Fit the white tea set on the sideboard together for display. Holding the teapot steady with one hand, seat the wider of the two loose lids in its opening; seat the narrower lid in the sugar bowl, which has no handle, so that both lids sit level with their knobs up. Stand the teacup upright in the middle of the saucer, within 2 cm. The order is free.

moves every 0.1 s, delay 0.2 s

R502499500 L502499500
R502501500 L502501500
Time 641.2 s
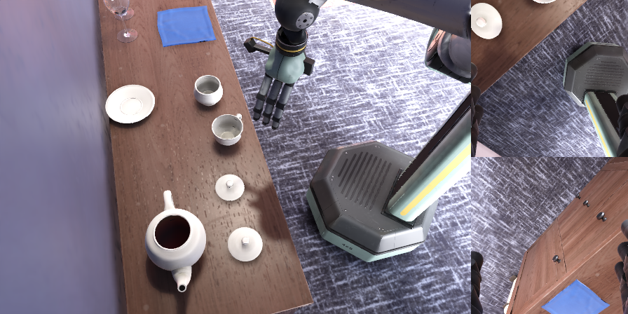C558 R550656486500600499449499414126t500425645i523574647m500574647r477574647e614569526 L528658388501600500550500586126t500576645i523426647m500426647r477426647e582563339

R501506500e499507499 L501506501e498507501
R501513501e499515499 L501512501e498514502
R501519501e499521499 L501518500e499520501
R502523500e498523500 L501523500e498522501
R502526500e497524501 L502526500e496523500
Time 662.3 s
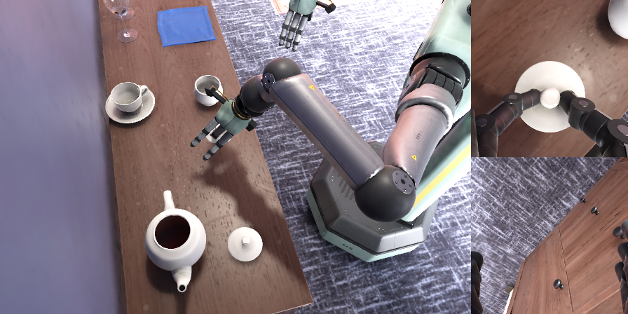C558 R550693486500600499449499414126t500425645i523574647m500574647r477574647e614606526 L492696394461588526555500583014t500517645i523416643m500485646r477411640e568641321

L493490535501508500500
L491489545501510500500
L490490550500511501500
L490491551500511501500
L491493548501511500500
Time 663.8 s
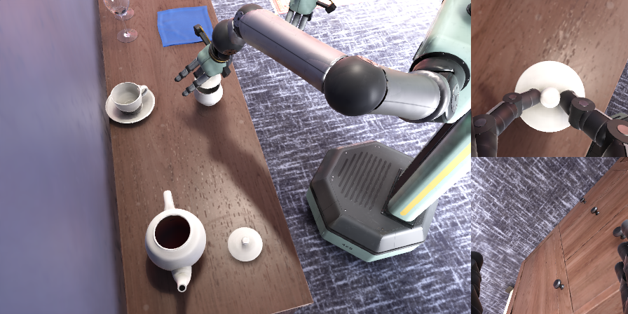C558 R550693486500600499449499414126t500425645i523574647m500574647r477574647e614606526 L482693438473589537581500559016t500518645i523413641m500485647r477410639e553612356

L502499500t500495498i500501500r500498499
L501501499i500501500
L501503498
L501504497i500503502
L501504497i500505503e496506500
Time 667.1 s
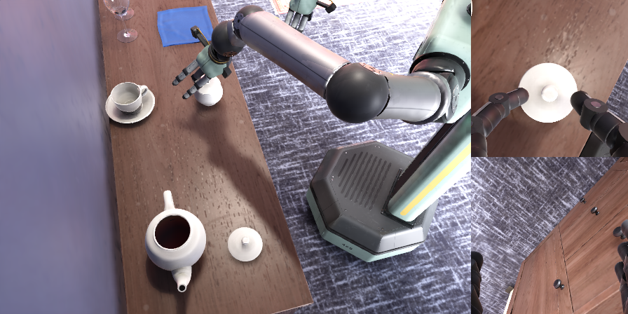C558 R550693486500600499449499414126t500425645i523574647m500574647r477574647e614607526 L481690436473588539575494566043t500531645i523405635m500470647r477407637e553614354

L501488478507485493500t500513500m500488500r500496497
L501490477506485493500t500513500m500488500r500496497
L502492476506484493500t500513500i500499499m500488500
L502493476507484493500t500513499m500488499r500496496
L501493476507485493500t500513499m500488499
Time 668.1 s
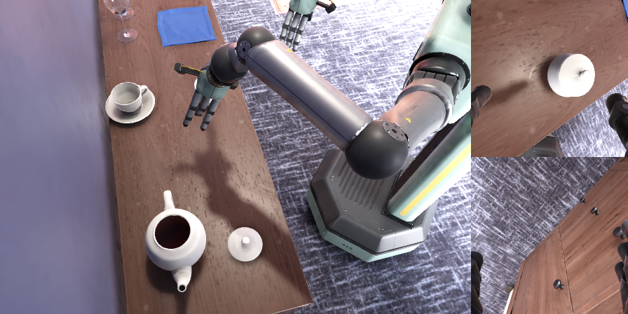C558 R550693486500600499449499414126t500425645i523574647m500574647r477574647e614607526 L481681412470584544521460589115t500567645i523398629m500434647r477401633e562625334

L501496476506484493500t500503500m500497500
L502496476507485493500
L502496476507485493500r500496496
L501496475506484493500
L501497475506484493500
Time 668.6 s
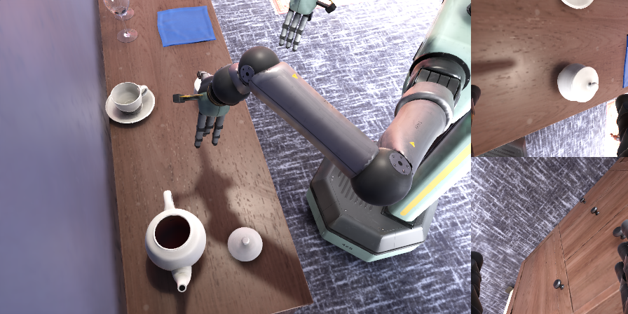C558 R550693486500600499449499414126t500425645i523574647m500574647r477574647e614607526 L481679398468583546489448585126t500575645i523398629m500426647r477402633e565635326

L502497475507484493500e506516491
L502497475506485494500r500496496e506512493
L502497475506484493500e505512494
L502498475507484493500e503515495
L501498476506485493500e505508495
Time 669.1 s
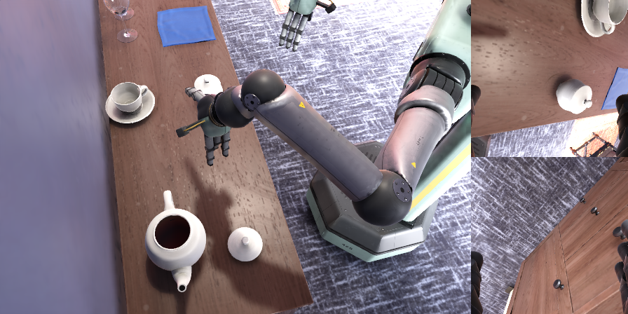C558 R550693486500600499449499414126t500425645i523574647m500574647r477574647e614607526 L481678384464581546459442570126t500575645i523398629m500426647r477402633e568645321

L502498477506486493500r500496496e507502495
L503498477506486493500e512496493
L503498476506485494500e516491492
L502499474506484494500e517487493
L502499475506484493500r500496497e518484494
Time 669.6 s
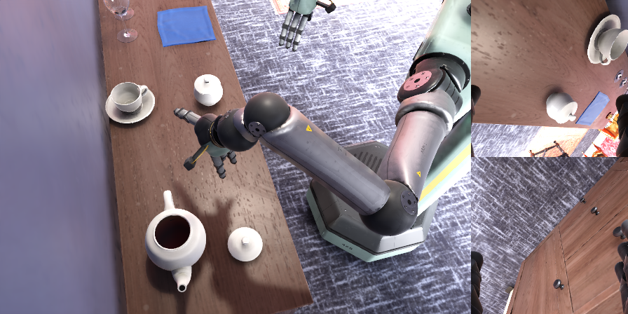C558 R550693486500600499449499414126t500425645i523574647m500574647r477574647e614607527 L481677372462580546435441547126t500575645i523398629m500426647r477403634e572649318

L502498476506485493500e515484496
L501498476506485493500e514486497
L501498476507484494500r500496496e513488497
L501499476507484494500e512489498
L501498476507485493500r500496497e511488499
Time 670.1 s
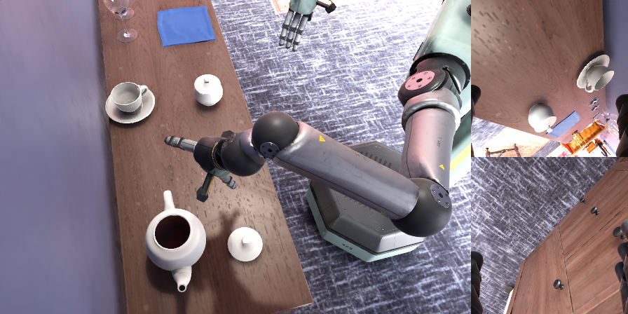C558 R550693486500600499449499414126t500425645i523574647m500574647r477574647e614607526 L481677358458580544417447518126t500575645i523398629m500426647r477400632e581641315

L502499476506485493500e507488501
L501499476506484493500e507492500
L501500475507484493500r500499499
L501499475507484494500
L501500475507484494500
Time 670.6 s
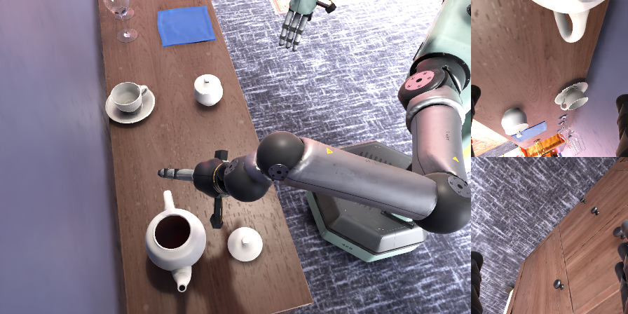C558 R550693486500600499449499414126t500425645i523574647m500574647r477574647e614607527 L481677346456580542411457489126t500575645i523398629m500426647r477398629e587635314

L501500476506485493500e501494502
L501500477506485493500e499489504
L501500476506484493500
L501501475507484493500
L501502476507485493500
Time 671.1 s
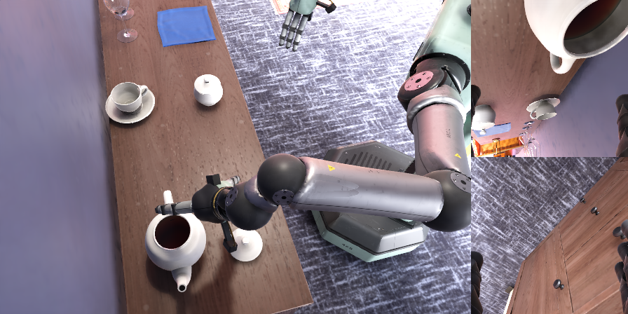C558 R550693486500600499449499414126t500425645i523574647m500574647r477574647e614607527 L481678331454580538415473455126t500575645i523398629m500426647r477398629e588633314

L500502476507484493500e495495504
L500502477506485494500e495494504
L501502479505486494500e493497504
L500504482505487495500e491501503
L499505486505490496500
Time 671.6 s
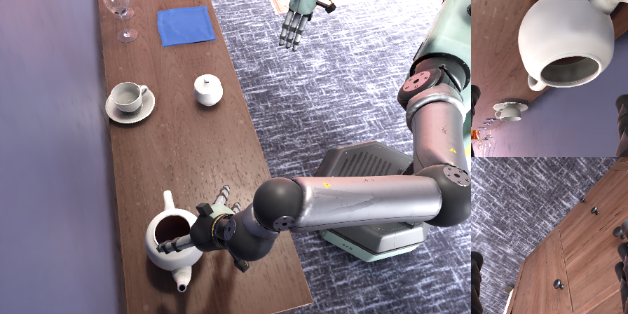C558 R550693486500600499449499414126t500425645i523574647m500574647r477574647e614607527 L481680318454581535429490430126t500575645i523398629m500426647r477398629e586631316

L500505490503493497500
L501504495502495498500
L501502499501497499500
hold
hold
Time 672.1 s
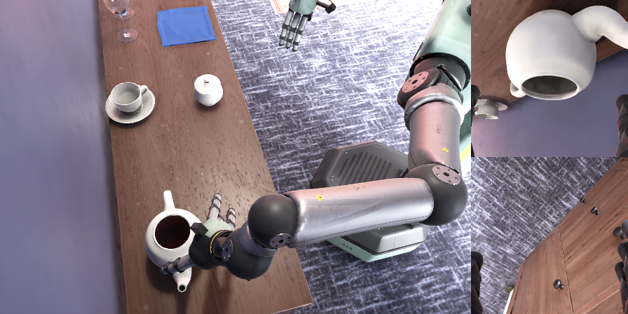C558 R550693486500600499449499414126t500425645i523574647m500574647r477574647e614607527 L480682312454582534440500420126t500575645i523398629m500426647r477398629e584632317

hold
hold
hold
L502499501
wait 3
Lt500504498m500496499
L502499501500499500500t500513492m500487493
Lt500522485m500478487r500500499
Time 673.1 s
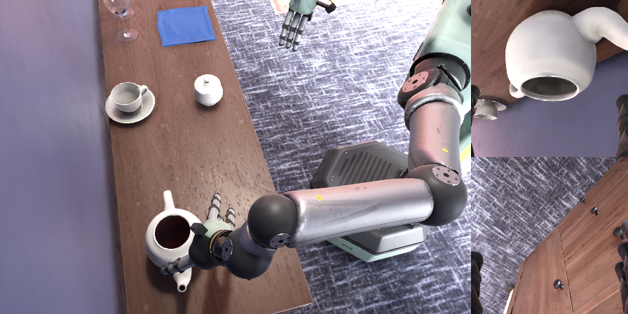C558 R550693486500600499449499414126t500425645i523574647m500574647r477574647e614607527 L480683312454582534441500420126t500575645i523398629m500426647r477398629e583632317

L502498500500500500500t500524482i500500499m500476484
Lt500518485m500482487
hold
hold
hold
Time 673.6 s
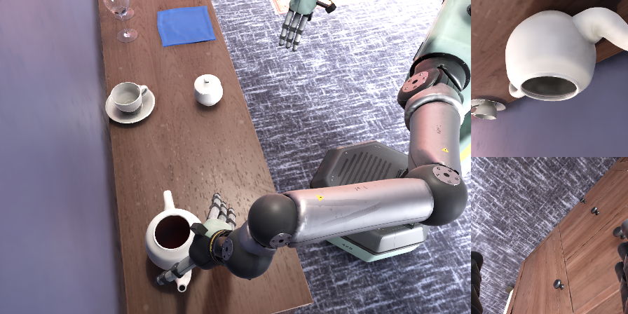C558 R550693486500600499449499414126t500425645i523574647m500574647r477574647e614607527 L480683312454582534441500419126t500597630i523398629m500401632r477398629e584632317

L499505503t500499501i500502501m500501501r500502501
L496512506t500494505i500506504m500506504r500506504
L492519508t500491508i500509505m500510506r500509505
L489523509t500490508i500506503m500512507r500506503
L488527511t500496504i500505503m500504502r500505503
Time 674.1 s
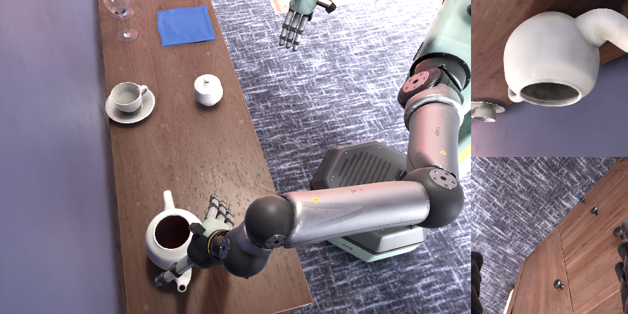C558 R550693486500600499449499414126t500425645i523574647m500574647r477574647e614607527 L479685313454582534441500419126t500601627i523401631m500399630r477401631e583634316

L487526512t500496504i500504503m500504502r500505503
L489521510t500499501i500502502m500500499r500502502
L491518508t500494504i500504503m500503502r500504503
L494512506t500497502i500501501m500499500r500499500
L497507503t500499501m500501502r500501501
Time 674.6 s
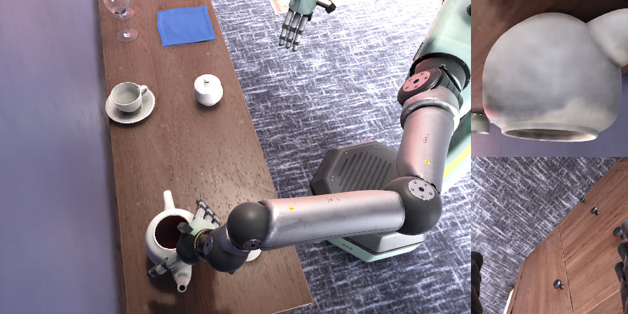C558 R550693486500600499449499414126t500425645i523574647m500574647r477574647e614607527 L471700319454582534441500419126t500592634i523410636m500410636r477410636e578642316

L500503502m500501501
hold
hold
hold
Lt500495503i500505503m500505503r500505503
Lt500493504i500507504m500506504r500507504
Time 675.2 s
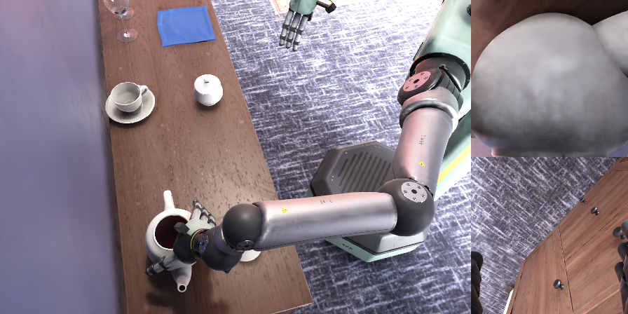C558 R550693486500600499449499414126t500425645i523574647m500574647r477574647e614607527 L469703320454582534441500419126t500591635i523411637m500411637r477411637e576644316

Lt500494504i500506504r500506504
Lt500496503i500505503m500504503r500505503
Lt500497502i500504503m500504503r500504503
Lt500496503i500504503m500505503r500504503
Lt500495503i500504503m500506503r500504503
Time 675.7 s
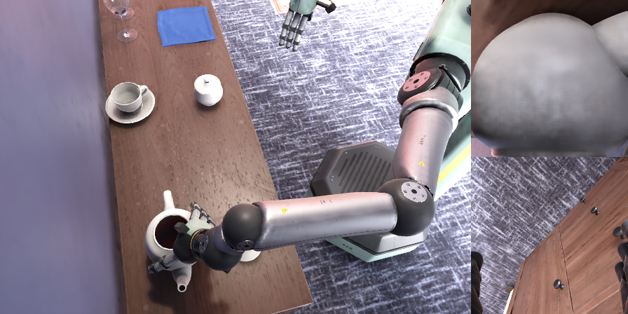C558 R550693486500600499449499414126t500425645i523574647m500574647r477574647e614607527 L469703320454582534441500419126t500585639i523417641m500417641r477417641e576644316

Lt500501500i500505503m500506503r500505503
Lt500501499i500506503r500506503
Li500506502m500503502r500506502
Li500506501m500503501r500506501
Li500504501m500504501r500504501
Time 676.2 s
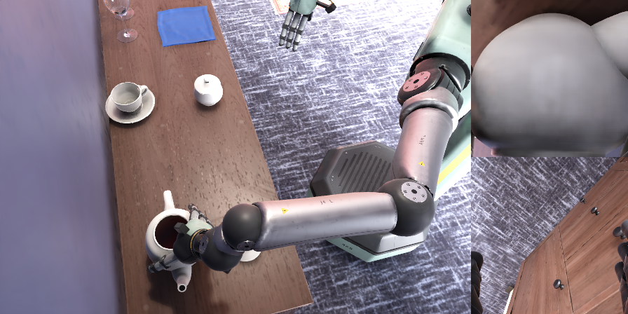C558 R550693486500600499449499414126t500425645i523574647m500574647r477574647e614607527 L469703320454582534441500419126t500584640i523424646m500424645r477424646e576644316

Li500505500r500505500
Li500506500m500502501r500505500
Li500501500m500501501r500505500
Lr500505500
Lt500488506i500505502m500506502r500504501
Lt500480509i500511503m500510503r500508503
Lt500474510i500514504m500514504r500511504
Lt500478508i500515503m500514504r500513503
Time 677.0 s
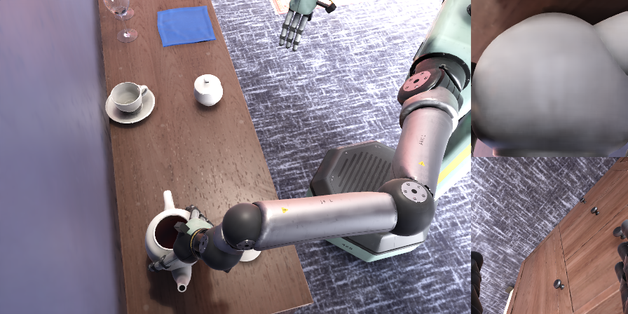C558 R550693486500600499449499414126t500425645i523574647m500574647r477574647e614607527 L469703320454582534441500419126t500581642i523430646m500427646r477433646e576644316

L503498503t500480507m500515504r500514503
L505498508500499500500i500516503m500516504
L508496515500498500500
L511495522500498500500
L512494527500497500500
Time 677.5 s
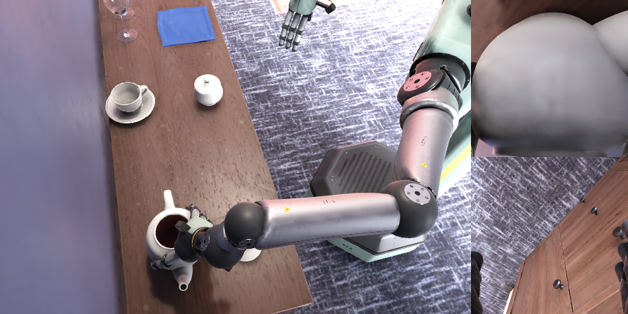C558 R550693486500600499449499414126t500425645i523574647m500574647r477574647e614607527 L470703320454582533442500419126t500579643i523431646m500427647r477433647e578644316

R502499501 L514494530500496501500
L515495532500496501500
L516495532501496500500
L515495532501496500500
L515493531500496500500t500481507r500512502
